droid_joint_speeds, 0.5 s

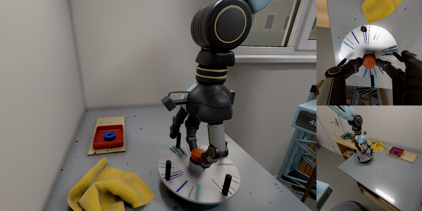R joints 8 21 -9 121 6 38 82, 576 -147 105, 0 0 -100, -23 -97 0, 31, tips 0 -29 175, 30 97 176, 0 26 178, -30 94 176. Torso joints 490. Camera 836 87 361, -47 -79 -38, -87 50 3

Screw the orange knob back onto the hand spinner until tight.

[-0.35, 0.04, -0.42, 0.00, 0.26, 0.02, 1.48, 0.89, 0.000, 0.000, 0.000, 0.000, 0.000, 0.000, 0.000, 0.000, 0.000, 0.000, 0.000, 0.000, 0.000]
